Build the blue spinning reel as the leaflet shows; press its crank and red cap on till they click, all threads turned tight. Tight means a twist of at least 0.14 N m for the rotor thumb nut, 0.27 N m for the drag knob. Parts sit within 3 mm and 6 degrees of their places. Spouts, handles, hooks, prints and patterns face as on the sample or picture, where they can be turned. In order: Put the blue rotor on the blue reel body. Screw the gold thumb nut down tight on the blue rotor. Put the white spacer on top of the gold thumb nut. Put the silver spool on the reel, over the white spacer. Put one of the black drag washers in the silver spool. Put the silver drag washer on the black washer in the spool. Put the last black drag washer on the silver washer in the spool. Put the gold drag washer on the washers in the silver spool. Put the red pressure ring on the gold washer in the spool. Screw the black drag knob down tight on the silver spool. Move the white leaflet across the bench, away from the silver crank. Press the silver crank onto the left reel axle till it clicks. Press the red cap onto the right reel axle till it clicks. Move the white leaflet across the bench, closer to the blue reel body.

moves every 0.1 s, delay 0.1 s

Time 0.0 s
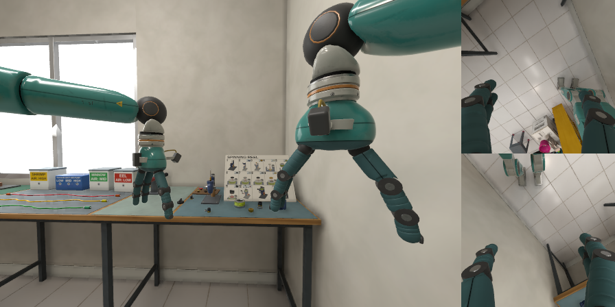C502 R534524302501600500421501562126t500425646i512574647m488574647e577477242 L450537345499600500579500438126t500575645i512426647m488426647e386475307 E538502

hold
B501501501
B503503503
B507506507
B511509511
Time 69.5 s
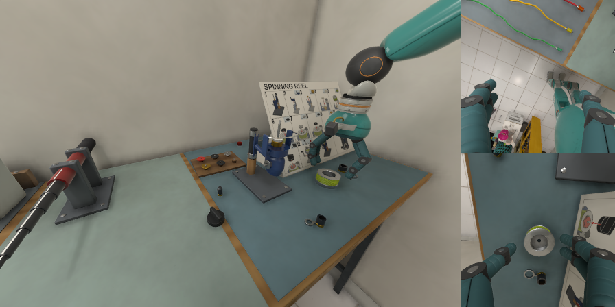C526 R570554339499600501442499581070t500456646i512543647m488543647e617449303 L407484196500600500562500578126t500575645i512426647m488426647e407452126 E454526

hold
hold
hold
R501506501
R503511502
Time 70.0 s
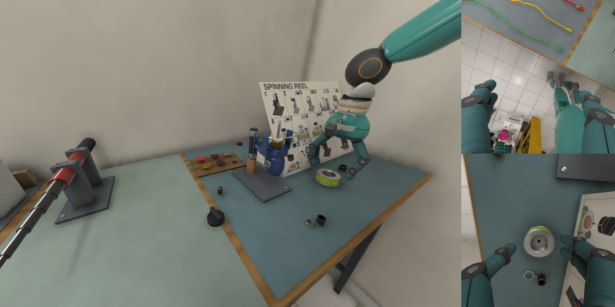C526 R570555339499600501442499581070t500456646i512543647m488543647e616449303 L407484196500600500562500578126t500575645i512426647m488426647e407452126 E454526

R502513502
R500511501
R500507500
hold
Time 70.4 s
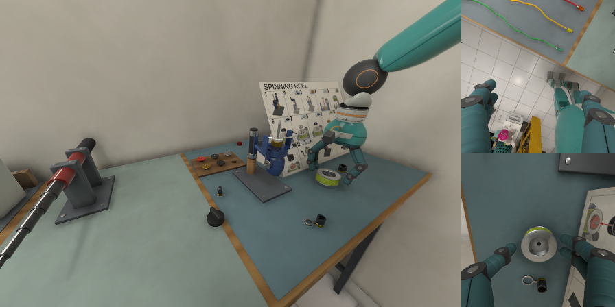C526 R570560340499600501442499581070t500456646i512543647m488543647e614449306 L407484196500600500562500578126t500575645i512426647m488426647e407452126 E454526

R500500500501500501500
hold
R501500500500500500500
Rt500504500i500496500m500496500
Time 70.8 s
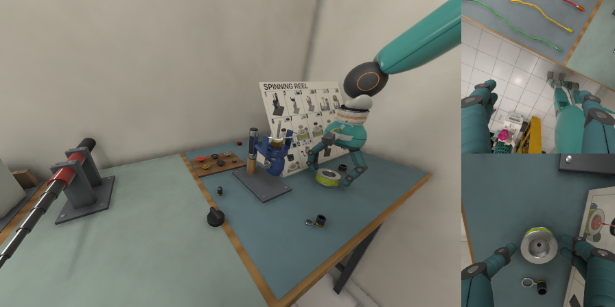C526 R570560340499600502442498581070t500456646i512543647m488543647e614449306 L407484196500600500562500578126t500575645i512426647m488426647e407452126 E454526

R500500500t500511500i500489500m500489500
Rt500504500i500497500m500497500
Rt500502500i500498500m500498500
Rt500501500i500499500m500499500
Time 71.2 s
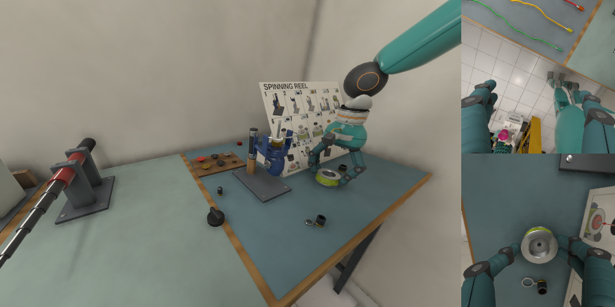C526 R571560340499600502442498581058t500462646i512537647m488537647e614449306 L407484196500600500562500578126t500575645i512426647m488426647e407452126 E454526

Rt500507499i500494499m500494500
Rt500503500i500497500m500497500
Rt500503500
Rt500507498i500495499m500495499
Rt500513497i500491498m500491498
Rt500513497i500490498m500490498
Rt500514497i500488498m500489498
Ri500489498
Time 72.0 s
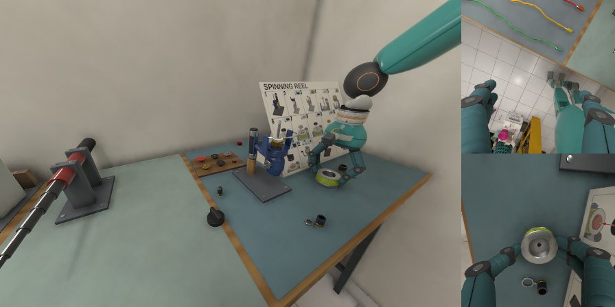C526 R571560340499600502442498581050t500467645i512534646m488534646e614449306 L407484196500600500562500578126t500575645i512426647m488426647e407452126 E454526

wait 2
R500491500
R500481500
R500469500
R499459499
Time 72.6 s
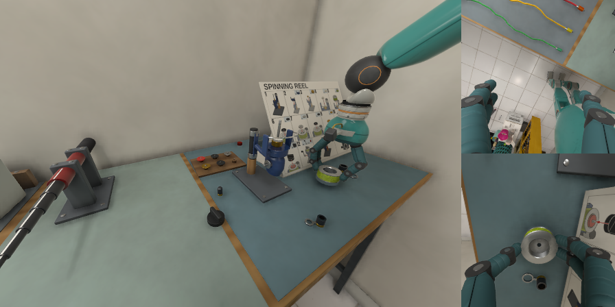C526 R571556340499600502442498581050t500467645i512534646m488534646e616449304 L407484196500600500562500578126t500575645i512426647m488426647e407452125 E454526

R493453499500498500500
R486453500500495500500
R475458500500491500500
R466463500500488500500
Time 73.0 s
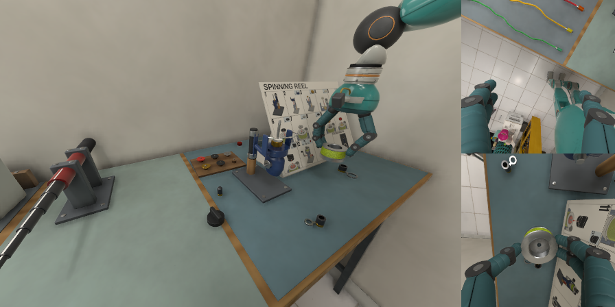C526 R567537340499600502439498579050t500467645i512534646m488534646e621448296 L407484196500600500562500578126t500575645i512426647m488426647e407452126 E454526

R461466499500487499500
R460468499500487500500
R459468500500486500500
R460468500500486500500
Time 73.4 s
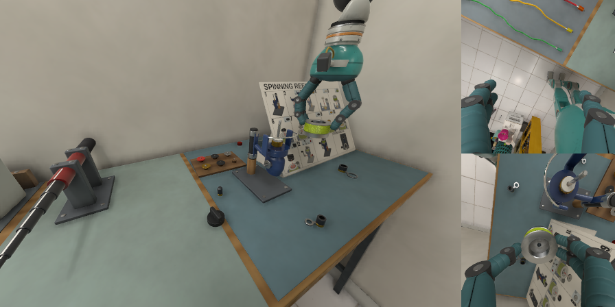C526 R551521340498600502425498566050t500467645i512534646m488534646e616447303 L407484196500600500562500578126t500575645i512426647m488426647e407452126 E454526

R462469500500487500500
R466474500500488500500
R477490499499492500500
R489505500
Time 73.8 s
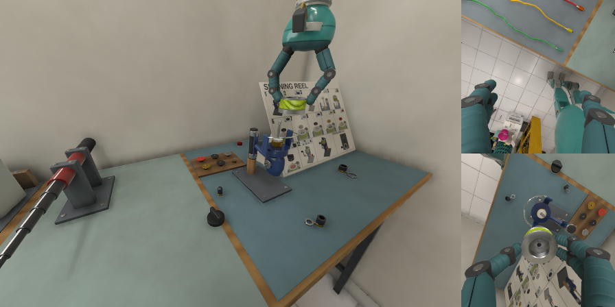C526 R534508340499600501413498550050t500467645i512534646m488534646e605445313 L407484196500600500562500578126t500575645i512426647m488426647e407452126 E454526

R497507500500499501500
R500503500
hold
R500500500
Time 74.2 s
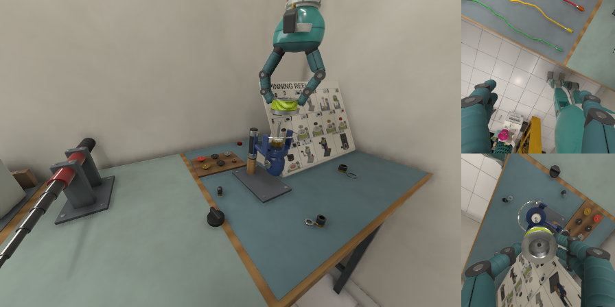C526 R531510340498600501412498547050t500467645i512534646m488534646e603445314 L407484196500600500562500578126t500575645i512426647m488426647e407452126 E454526

hold
hold
R496500492
R492501483
R491503481499500499500
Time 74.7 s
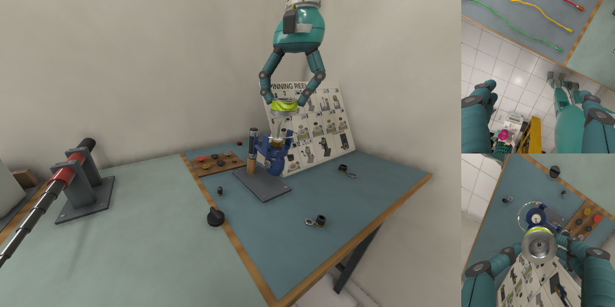C526 R531510338498600501412498547050t500467645i512534646m488534646e603445314 L407484196500600500562500578126t500575645i512426647m488426647e407452126 E454526

R492504485
R496503492
R499501497
hold
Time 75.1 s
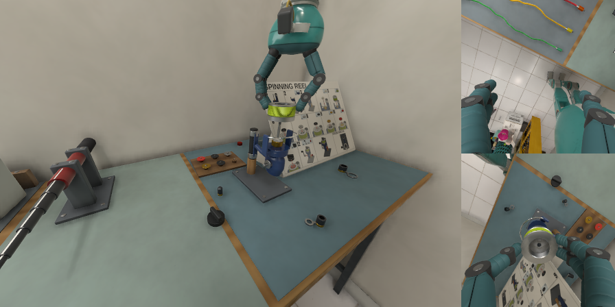C526 R528512332499600500412499547050t500467645i512534646m488534646e601444316 L407484196500600500562500578126t500575645i512426647m488426647e407452126 E454526

hold
R500505500
R500511500500500501500
R501513500
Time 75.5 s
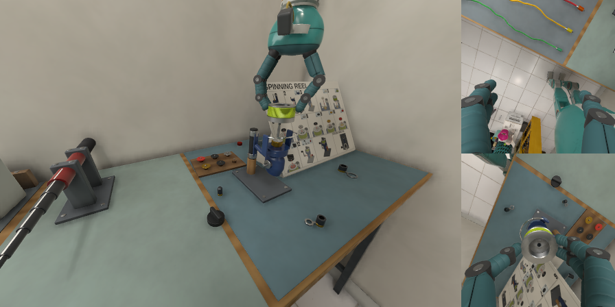C526 R528513332499600500412499547050t500467645i512534646m488534646e601445316 L407484196500600500562500578126t500575645i512426647m488426647e407452126 E454526

R500513500
R500514500
R500513500
R500511500
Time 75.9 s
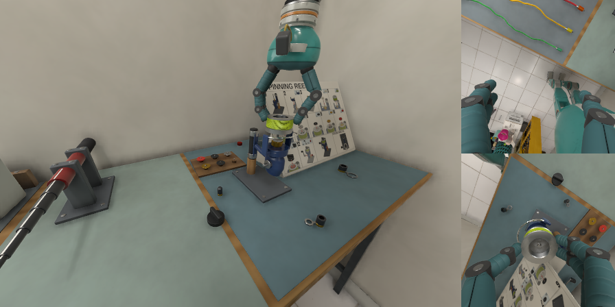C526 R528519332498600500412498547050t500467645i512534646m488534646e601446316 L407484196500600500562500578126t500575645i512426647m488426647e407452126 E454526

R500508500
R500504500
hold
hold
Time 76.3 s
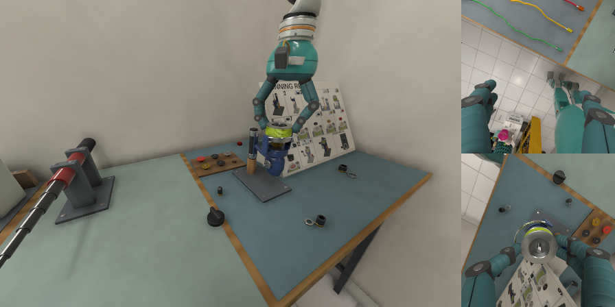C526 R528523332498600500412498547050t500467645i512534646m488534646e600446317 L407484196500600500562500578126t500575645i512426647m488426647e407452126 E454526

R500501500t500509498i500493499m500493499
Rt500502500i500498500m500498500
Rt500499500i500501500m500501500
Rt500498500i500502500m500503500
Rt500496500i500504500m500504500
Rt500494500i500505500m500505500
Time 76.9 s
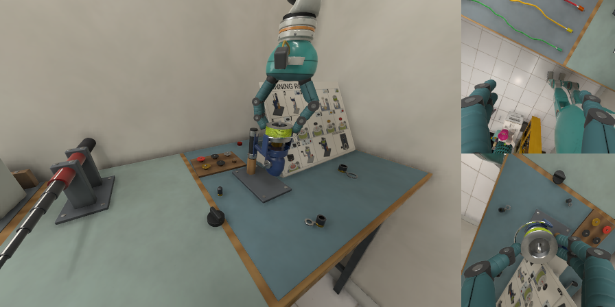C526 R528523332498600500412498547053t500465645i512535647m488536646e600446317 L407485196500600500562500578126t500575645i512426647m488426647e407452126 E454526

Rt500494500i500504500m500503500
Rt500496500i500502500
R500497499
R500489499
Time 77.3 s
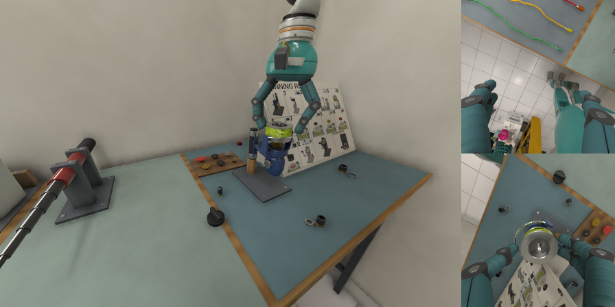C526 R528523332498600500412498547063t500459645i512539647m488539646e600446317 L407484196500600500562500578126t500575645i512426647m488426647e407452126 E454526

R500483500
R500481501t500501500
R500483500
R500491500
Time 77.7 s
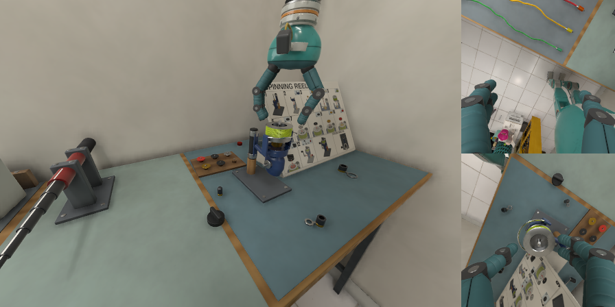C526 R528517332498600500412498547063t500459645i512539647m488539646e601445316 L407484196500600500562500578126t500575645i512426647m488426647e407452126 E454526

hold
hold
Rt500499500i500501500m500501500
Rt500493502i500507502m500507502
Rt500484504i500519503m500518503
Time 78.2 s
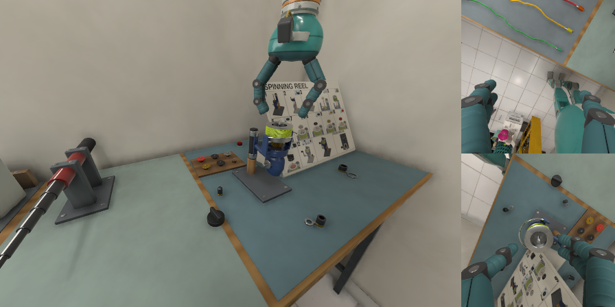C526 R528514332498600500412498547064t500459645i512540647m488540646e601445316 L407484196500600500562500578126t500575645i512426647m488426647e407452126 E454526

Rt500475502i500527501m500524502
Rt500473498i500526498m500523499
Rt500481497i500517497m500518497
Rt500489497
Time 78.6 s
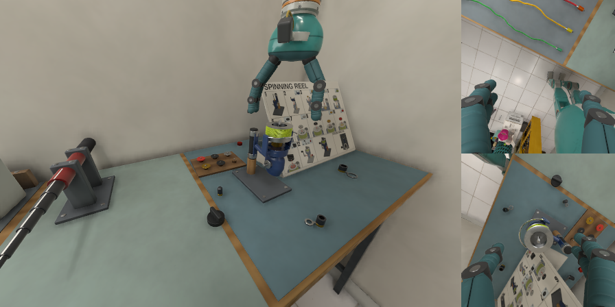C526 R528515332498600500412498547119t500431647i512568648m488566649e601445316 L407484196500600500562500578126t500575645i512426647m488426647e407452126 E454526

hold
Rt500499500
R500499500t500506500i500494500m500494500
R498496502t500513500i500488500m500488500
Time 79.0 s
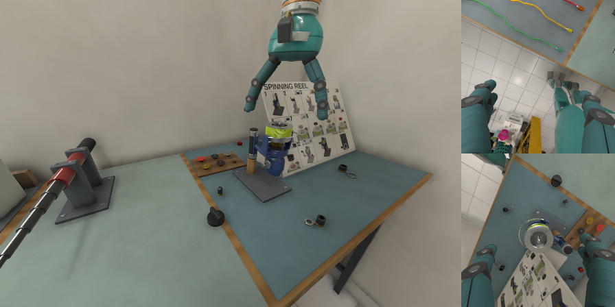C526 R528515332498600500412498547126t500425646i512573647m488573647e601445316 L407484196500600500562500578126t500575645i512426647m488426647e407452126 E454526

R495493504500499500500i500489500m500489500
R492495507500497500500t500510499i500490499m500489499
R489498510500496499500t500507500i500489500m500489500
R486502513500496499500t500506500i500489500m500489500e483498509
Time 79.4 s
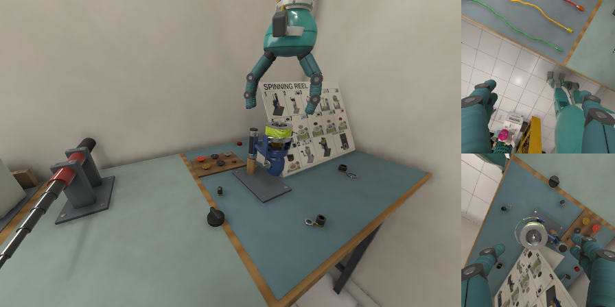C526 R525512334498600500410498544102t500439645i512558647m488558647e599445317 L407484196500600500562500578126t500575645i512426647m488426647e407452126 E454526

R483505515500495500500t500506500i500488500m500488500e481497510
R481507517500494500500t500506500i500489497m500488496
R479508518500494500500t500507500i500488493m500488492
R478509520501494500500t500508500i500487486m500487485
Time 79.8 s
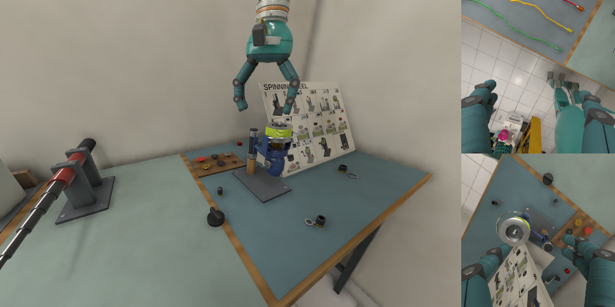C526 R517515341499600499407499537080t500446646i512544645m488543645e591444322 L407485196500600500562500578126t500575645i512426647m488426647e407452126 E454526

R477508520501493500500t500509498i500488487m500489488
R478508520500493500500t500510494i500490491m500490492
R478509520500493500500t500510490i500497496m500497497
R478510519501493500500t500511487i500497499m500497499e474502508
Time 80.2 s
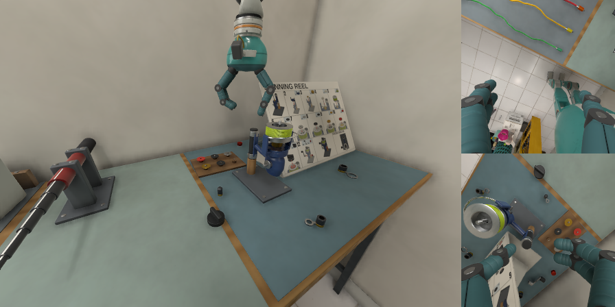C526 R508519350499600499404500527054t500458642i512529631m488529631e579446327 L407485196500600500562500578126t500575645i512426647m488426647e407452126 E454526

R479510518501494500500t500511489i500497500m500498500
R481511517501495500500t500509494
R484513515501495500500t500502501i500499500m500499500
R486517513500496500500t500497504i500497499m500496499
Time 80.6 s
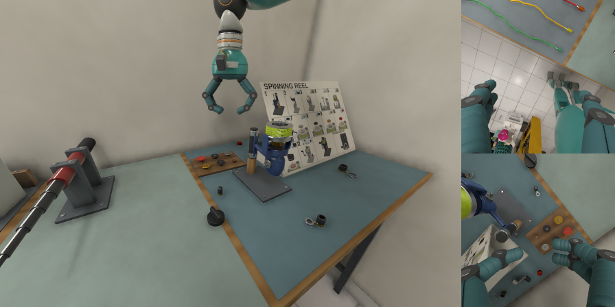C526 R499523358500600500402500518038t500471630i512526631m488527631e568448331 L407484196500600500562500578126t500575645i512426647m488426647e407452126 E454526

R487522512500496500500t500496501i500499500m500499500
R488525511501496500500t500501497
R490527508501497500500i500501500
R495529504
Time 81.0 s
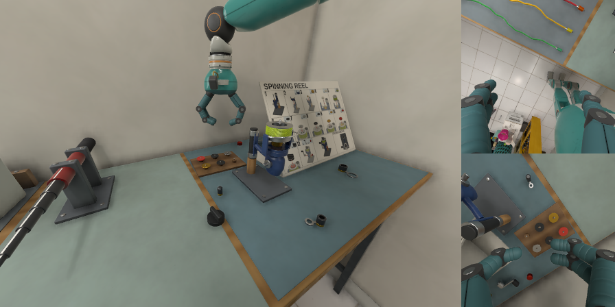C526 R493533363500600500401500512039t500469631i512525631m488525631e559453333 L407484196500600500562500578126t500575645i512426647m488426647e407452126 E454526

R498530502t500503499
R500530501t500503500e493513502
R500529501e493511501
R500527500
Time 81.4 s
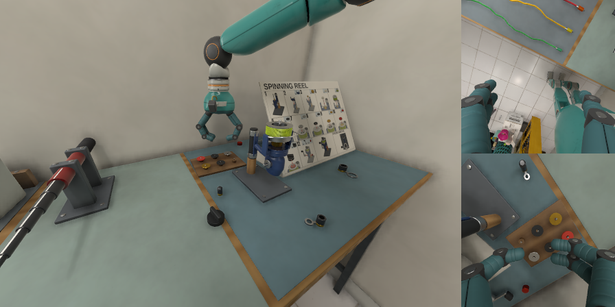C526 R492547364500600500401500511036t500472629i512526630m488525631e555460334 L407484196500600500562500578126t500575645i512426647m488426647e407452126 E454526

R500524499
R500521500
R500518501
R500515500
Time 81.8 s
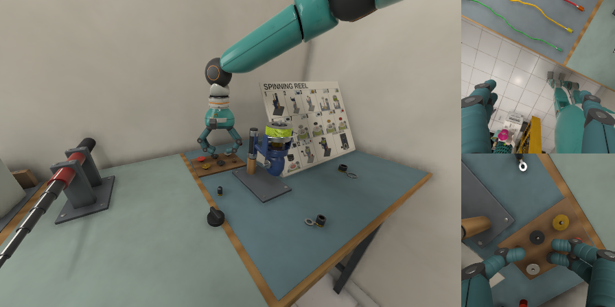C526 R492557364500600500401500511035t500473629i512526630m488525631e553465334 L407484196500600500562500578126t500575645i512426647m488426647e407452126 E454526

R500511500
R500506500
hold
hold
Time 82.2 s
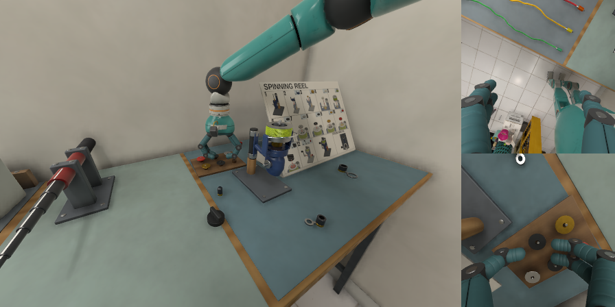C526 R492561364500600500401500511035t500473629i512526630m488525631e552468334 L407484196500600500562500578126t500575645i512426647m488426647e407452126 E454526

R500500500
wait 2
R501504497
R501508495
R501510497
R501509499
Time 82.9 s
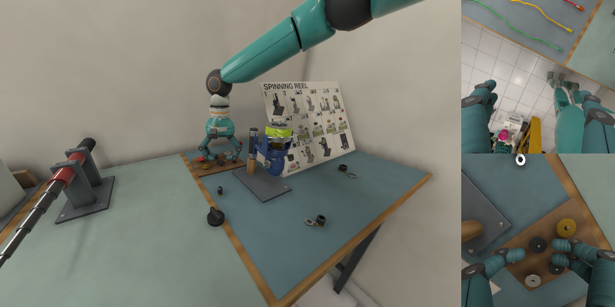C526 R492563363500600500401500511035t500473629i512526630m488525631e552469334 L407484196500600500562500578126t500575645i512426647m488426647e407452126 E454526

hold
R500501500
R499500500
hold
Rt500504500i500496500m500496500
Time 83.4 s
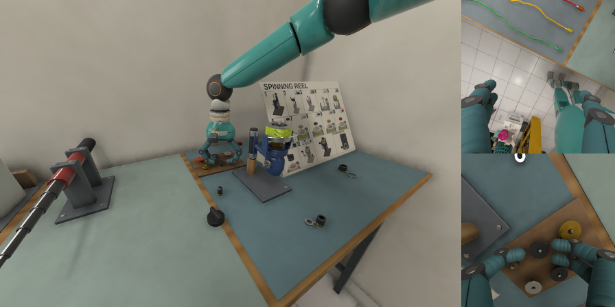C526 R493565362500600500401500511035t500473629i512526630m488525631e552470334 L407484196500600500562500578126t500575645i512426647m488426647e407452126 E454526

Rt500511500i500489500m500489500
Rt500501499i500499499m500498499
Rt500500499i500498500m500498500
Rt500501500i500495500m500496500
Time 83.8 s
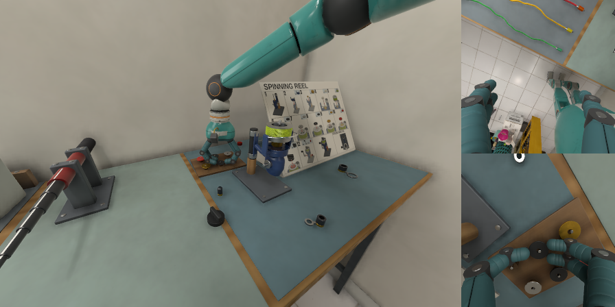C526 R493565362500600500401500511023t500480629i512520630m488519631e552470334 L407484196500600500562500578126t500575645i512426647m488426647e407452126 E454526

Ri500496500m500495500
Rt500504500i500495500m500495500
Rt500501500i500500501m500499500
Rt500501499i500499499m500499499
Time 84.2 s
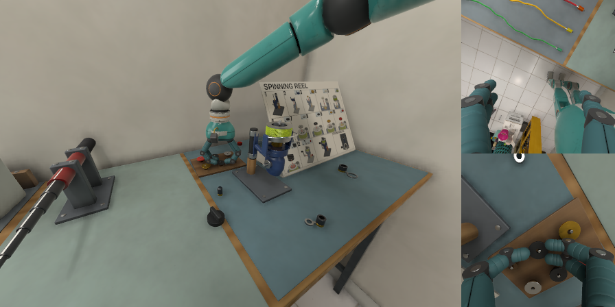C526 R493565362500600500401500511020t500480629i512517631m488516631e552470334 L407484196500600500562500578126t500575645i512426647m488426647e407452126 E454526

Rt500502498i500497498m500498498
hold
Rt500503499m500497499
Ri500497499
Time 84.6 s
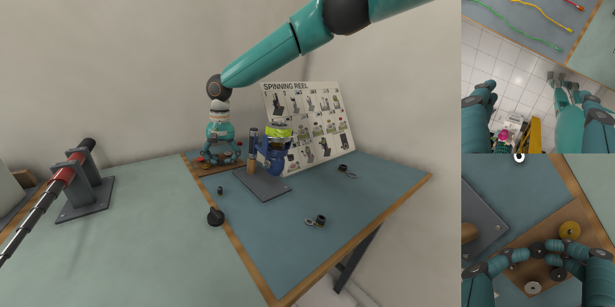C526 R493565362500600500401500511020t500480629i512517630m488516630e552470334 L407484196500600500562500578126t500575645i512426647m488426647e407452126 E454526

hold
hold
R500493500
R501483500e503488500
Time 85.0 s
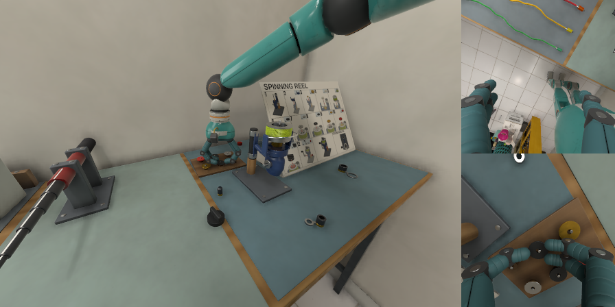C526 R492565362500600500401500511020t500480629i512517630m488516630e552470334 L407484196500600500562500578126t500575645i512426647m488426647e407452126 E454526

R500470500e506481500
R500461500e509479499
R500455500e510477498
R501450499e511475497
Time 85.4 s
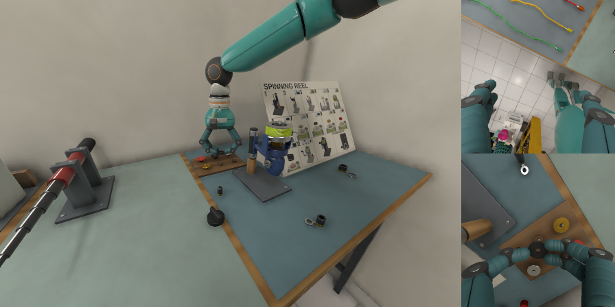C526 R493553362500600500401500511019t500480630i512517630m488516630e554463334 L407484196500600500562500578126t500575645i512426647m488426647e407452126 E454526

R506451494499502500500e515476496
R512454489499504500500
R522461482500506500500
R530471475500509499500
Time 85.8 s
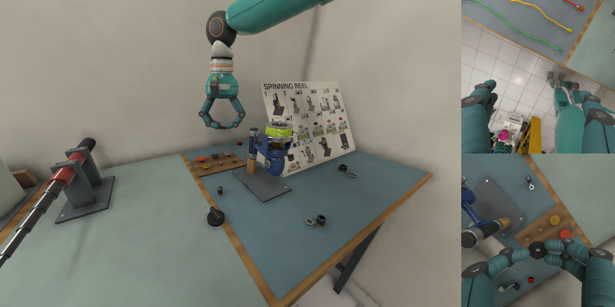C526 R495532360499600500401499515019t500480630i512517630m488516630e562452332 L407484196500600500562500578126t500575645i512426647m488426647e407452126 E454526

R534480471500511499500t500504498
R536486468499511500500
R538488467499511500500
R537488468499512500500
